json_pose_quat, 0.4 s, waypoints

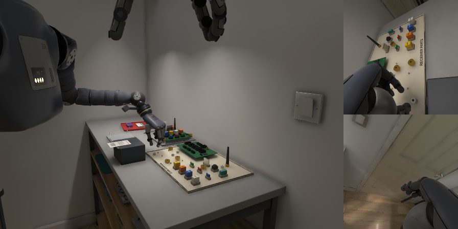R 400 -270 454, 0 0 -100, 100 0 0, 96, tips 15 -12 123, 21 106 124, 4 106 125, -13 107 122, -28 104 102. L 376 429 60, 1 0 -100, -80 60 0, 11, tips 15 -28 124, 15 -65 125, 6 -44 75, -10 -40 66, -22 -39 60. Base. Camera 390 -574 414, 6 97 -21, 100 -6 0
{"right": {"position": [0.400, -0.270, 0.454], "rotation": [0.001, -0.707, -0.707, 0.000], "gripper": 0.096, "thumb": [0.015, -0.012, 0.123], "index": [0.021, 0.106, 0.124], "middle": [0.004, 0.106, 0.125], "ring": [-0.013, 0.107, 0.122], "little": [-0.028, 0.104, 0.102]}, "left": {"position": [0.376, 0.429, 0.060], "rotation": [0.002, -0.449, 0.893, -0.001], "gripper": 0.011, "thumb": [0.015, -0.028, 0.124], "index": [0.015, -0.065, 0.125], "middle": [0.006, -0.044, 0.075], "ring": [-0.010, -0.040, 0.066], "little": [-0.022, -0.039, 0.060]}, "base": [0.000, 0.000, 0.000]}

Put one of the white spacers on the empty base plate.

{"left": {"position": [0.374, 0.428, 0.015], "rotation": [-0.003, -0.441, 0.897, -0.003], "gripper": 0.012, "thumb": [0.015, -0.028, 0.125], "little": [-0.021, -0.039, 0.060]}}
